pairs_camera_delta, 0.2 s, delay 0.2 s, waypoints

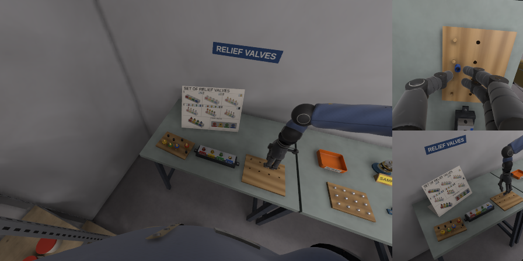R 419 178 835, 1 64 77, -34 73 -60, 19, tips 0 -22 177, 15 21 178, -15 20 178. Base. Camera 826, -1 -64 -77

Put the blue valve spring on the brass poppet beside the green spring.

position x=+1 y=+10 z=+13 rotation rx=+0.4 ry=-0.3 rz=-0.3 grip=-1 thumb thumb_x=+0 thumb_y=+0 thumb_z=+0 index index_x=+0 index_y=+0 index_z=+0 middle middle_x=+0 middle_y=+0 middle_z=-1 | base forward=+0 left=+0 turn_left=+0.0
